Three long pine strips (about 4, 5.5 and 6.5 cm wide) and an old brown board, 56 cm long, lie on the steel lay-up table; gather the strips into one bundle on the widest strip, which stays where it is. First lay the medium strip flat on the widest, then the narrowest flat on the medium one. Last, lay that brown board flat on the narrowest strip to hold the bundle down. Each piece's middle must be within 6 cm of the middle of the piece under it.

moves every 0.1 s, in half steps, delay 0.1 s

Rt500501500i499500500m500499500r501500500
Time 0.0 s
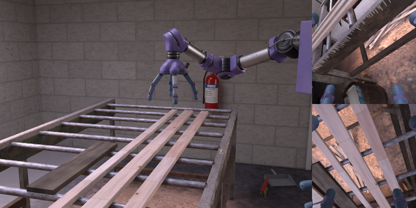C511 R523569635500600500505500400196t500390679i609500679m500609679r391500679 L600612423410540515518502598195t500610679i610500679m500390679r390500679

R498506489499502502500t500512500i488500500m500488500r512500500
R497514472497508501500
R492524450496516502500t500510499i489500499m500489499r511500499
R489532431492524505500t500506499i490500499m500490499r510500499
R489536421491528506500t500505500i489500500m500489500r511500500
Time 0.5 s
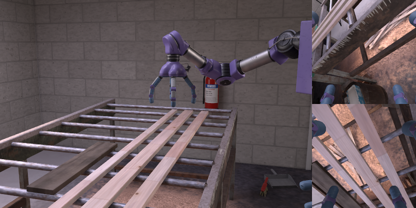C511 R521572627498600497496497400172t500404679i595500679m500595679r405500679 L600612423410540515518502598195t500610679i610500679m500390679r390500679

R489538421490530508500t500506500i488500500m500488500r512500500
R489536424490532508500t500507500i487500500m500487500r513500500
R492534428490532508500t500508500i488500500m500488500r512500500
R490532430490530508500t500508500i488500500m500488500r512500500
R491532432488530507500t500509500i488500500m500488500r512500500
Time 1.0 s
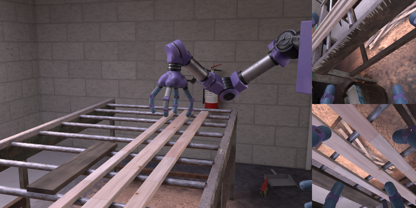C511 R518582607490599490469488406143t500414679i577500679m500577679r423500679 L600612423410540515518502598195t500610679i610500679m500390679r390500679

R492532435488532507500t500509500i489500500m500489500r511500500
R492532438490532508500t500510500i495500500m500495500r505500500
R493534436490532508500t500510500i496500500m500496500r504500500
R493534436490530508500i499500500m500499500r501500500
R492536435490530508500t500507499i485500498m500485498r515500498
